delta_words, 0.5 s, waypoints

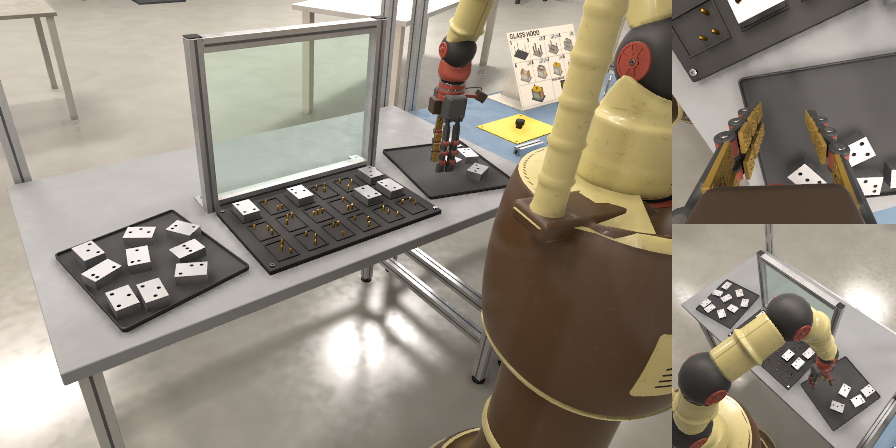R 290 567 1222, -1 100 -1, -23 1 97, 52. Base. Camera 648, 2 54 84, 100 -4 0

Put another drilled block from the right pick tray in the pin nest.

R right 114 down 6 away 61 tipaway 1 ccw 40 B500500500
